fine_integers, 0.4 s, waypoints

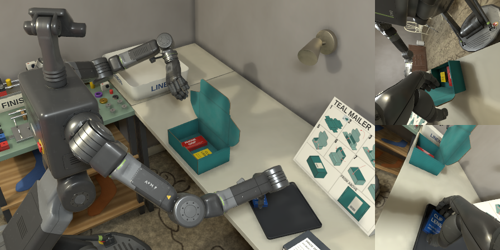R 539 -348 775, 1 2 -100, 44 90 2, 61, tips 15 9 125, 21 90 125, 4 82 125, -13 80 122, -28 77 109. L 544 179 937, 46 -40 -79, 75 65 11, 58, tips 15 -10 124, 21 -84 125, 4 -84 125, -13 -84 122, -27 -86 110. Base. Camera -192 -1135 1894, 40 69 -60, 86 -51 -2
53947,-34825,77472,7116,30555,275,6138,1524,924,12457,2131,8959,12506,386,8165,12543,-1267,7987,12194,-2775,7661,10909,54367,17899,93654,10853,22460,-2221,5822,1482,-1040,12449,2089,-8350,12514,396,-8374,12526,-1295,-8444,12184,-2705,-8557,10961,0,0,0

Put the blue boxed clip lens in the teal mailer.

53768,-35022,76904,7140,30613,-41,5946,1511,823,12455,2131,8359,12506,386,8265,12542,-1271,7863,12099,-2780,6868,10914,54380,17867,93653,10857,22467,-2214,5864,1484,-1022,12449,2093,-8331,12514,391,-8385,12521,-1298,-8426,12183,-2717,-8559,10961,8,7,-1
